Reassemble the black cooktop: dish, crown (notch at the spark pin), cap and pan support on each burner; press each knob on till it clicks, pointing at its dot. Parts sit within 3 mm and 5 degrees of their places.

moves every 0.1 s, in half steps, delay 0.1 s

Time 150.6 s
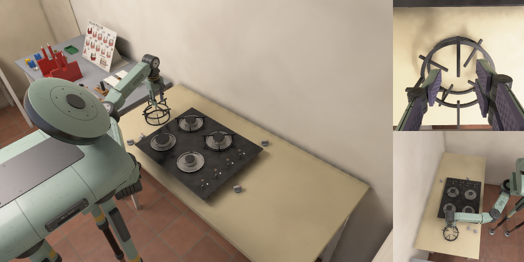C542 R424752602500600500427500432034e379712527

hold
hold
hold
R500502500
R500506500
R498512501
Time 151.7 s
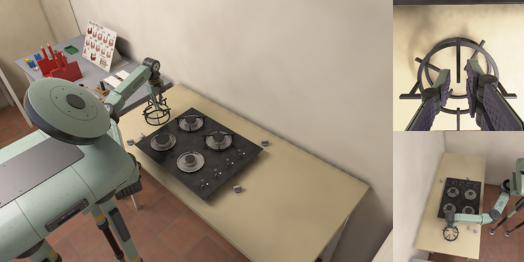C542 R424758602500600500427500432020e377715527

R500518500
R500514500
R500510500
hold
R500502500
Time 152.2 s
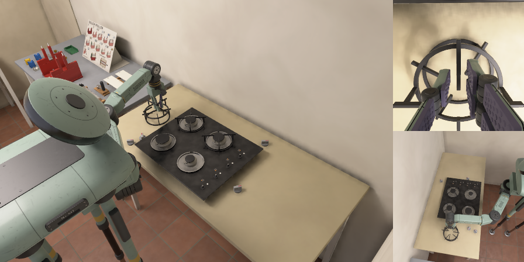C542 R424761602500600500427500432020e377716527

hold
hold
hold
R500500500500500500480
hold
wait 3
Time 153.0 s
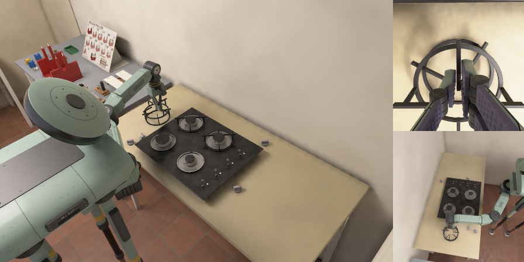C542 R424761602500600500427500432005e377716527

hold
hold
hold
R500494500
R501488497
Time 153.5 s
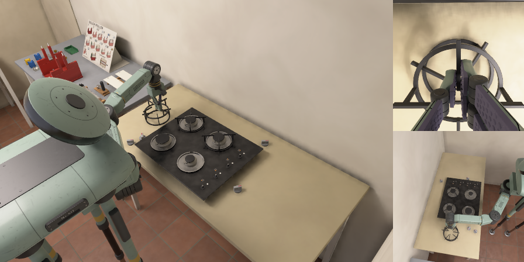C542 R424761602500600500427500432004e377716527

R509468486500496500500
R518444470500492500500
R528434449502488499500
R538442430500484500500
R546458419500482500500
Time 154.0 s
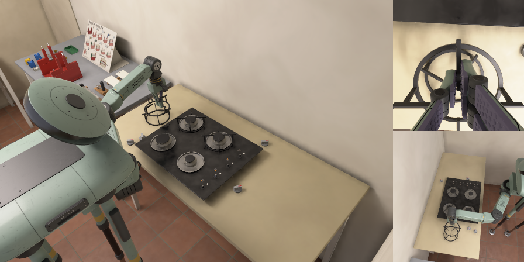C542 R430748592500600501433501426004e374709524

R551478412500480500500
R553494407498478501500
R553500407497478499500
R554500409497480499500
R554498406499478498500
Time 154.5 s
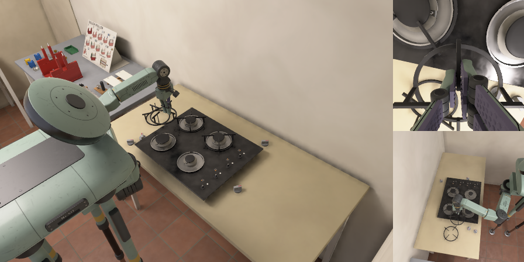C542 R444746567500600501449500414004e369705521

R554498406500478500500
R553500407497478499500
R553500407497478499500
R554500409500480500500
R554500406500480500500
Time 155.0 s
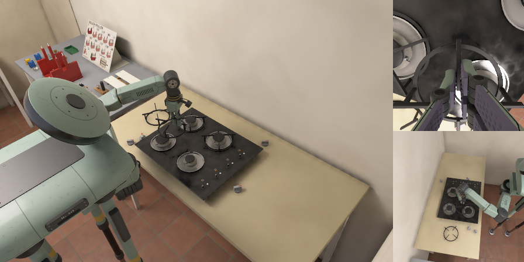C542 R458746541500600501468501405004e372700519

R556500405499478498500e532488510
R554500409499478498500e539502518
R553500407497478499500e548496518
R550500410498480501500e554502521
R551500412500480500500e559498518
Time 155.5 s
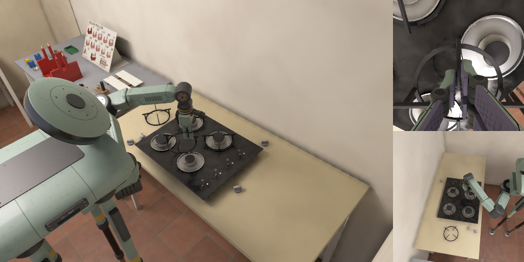C542 R472746516500600500488500401004e383698523

R542510430500484500500e549492511
R529522451499490498500e535504511
R516538471499494498500e524532519
R507550487e514546522
R501544497e507536514
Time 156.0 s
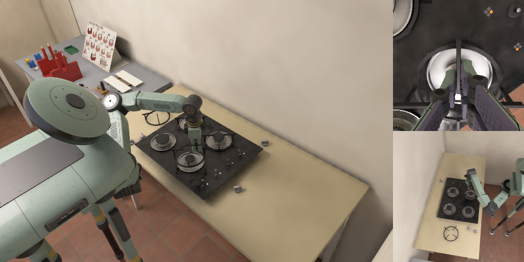C542 R479754504500600500497500400004e392702528

R500528500e501516506
R500512500
hold
hold
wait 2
R500500500
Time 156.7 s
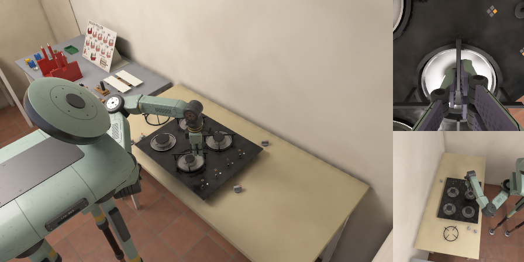C542 R479758503500600500497500400004e392704528

R500504500501498502500
R500508500
R500510500
R499510498
R499510498
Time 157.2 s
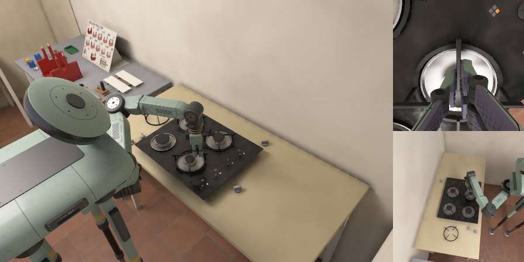C542 R479760503500600501498501400004e393705529

R500510500
R500510500
R500508500
R498504501
R498502501500500500500
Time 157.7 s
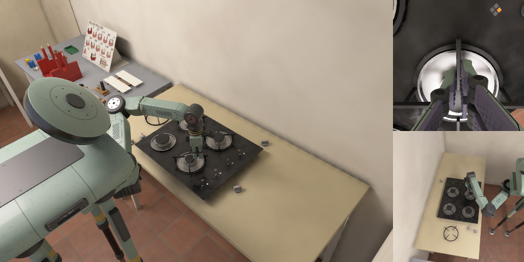C542 R479762503500600500498500400004e392706529

R500502500
hold
R500502500500500500514
hold
R500500500
R500496500
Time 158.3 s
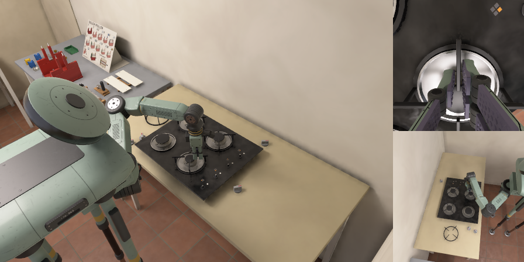C542 R479762503500600500498500400017e392706529

R500494500
R501488502
R499480503
R493470513
R487466527500498500500
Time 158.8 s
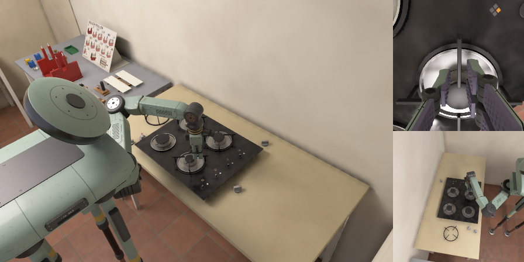C542 R479759504500600500498500400020e391705528

R475476552500496500500
R466490572500496500500
R457500586500494500500
R454500592500494500500
R455500594500494500500
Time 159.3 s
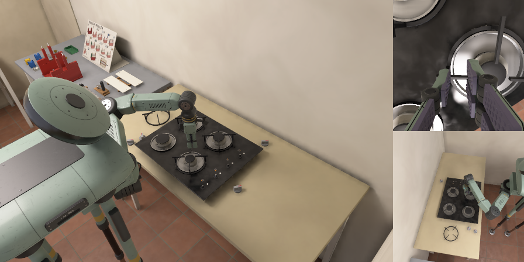C542 R470755522500600500502500400020e379708526

R455500594501494502500
R455500594501494502500
R455500594501494502500
R453500595502494499500
R455500594502494499500
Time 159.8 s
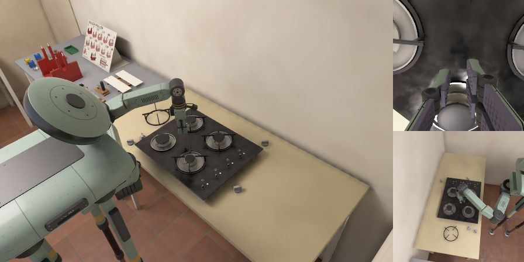C542 R458755548500600499508499400020e372711524

R455500594503494501500
R455502594501492502500e502482495
R455500594501492502500e507478496
R454496597503494501500
R455498596502494499500
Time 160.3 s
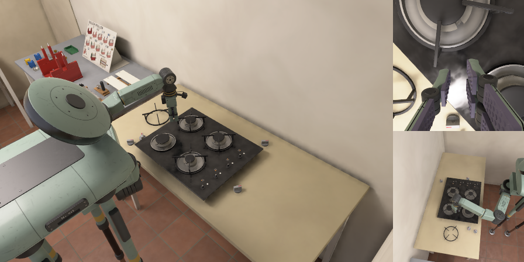C542 R445755574500600499514499401020e373710524

R455500596502494499500
R457500595503494501500
R457502595503494501500
R459510589503494501500
R463518580503496501500
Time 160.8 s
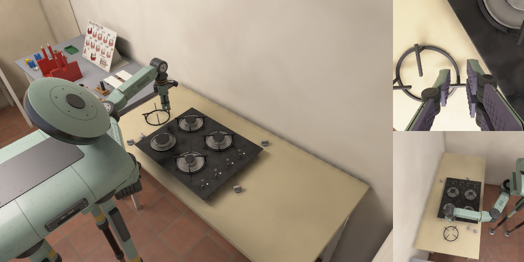C542 R432755600500600499520499402020e383712528

R474530561503496501500
R485540540
R494534519
R501520506
hold
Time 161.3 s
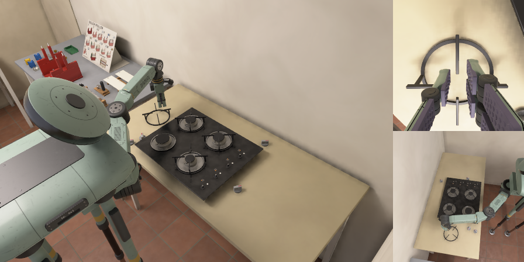C542 R427763612500600499522499402020e389716531

hold
hold
R500504500
R500510500
R500522500
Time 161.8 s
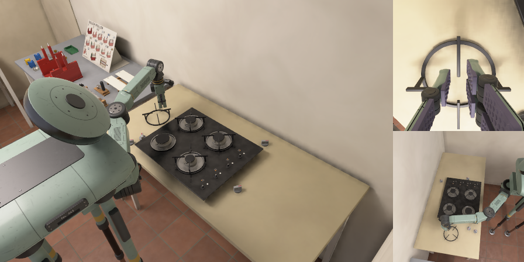C542 R427765612500600500522500402020e389717531

R500532500
R500538500
R500536500
R500524500
R500512500
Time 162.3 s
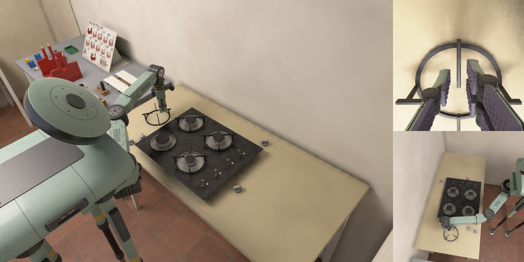C542 R427773612500600500522500402020e387721531

R500504500
R500502500
hold
hold
R500500500500500500480
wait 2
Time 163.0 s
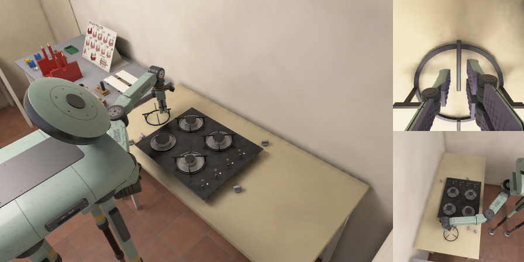C542 R427774612500600500522500402017e387721531

hold
hold
hold
hold
hold
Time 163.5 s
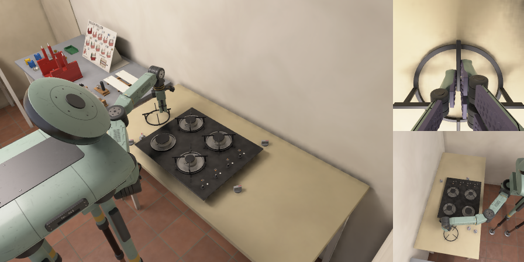C542 R427774612500600500522500402004e387721531

R500498500
R499492498
R501480493
R506456477500502500500
R512434458500504500500
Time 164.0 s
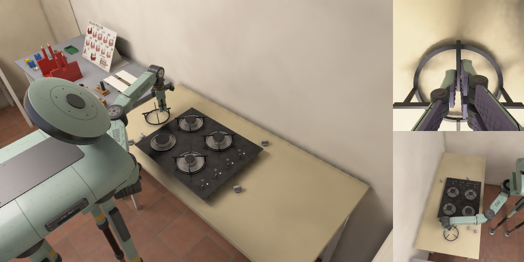C542 R428769610500600500522500402004e385719530

R513426439501506502500
R515430426498508501500
R517434421498508501500
R520436417497508499500
R521448412497510499500
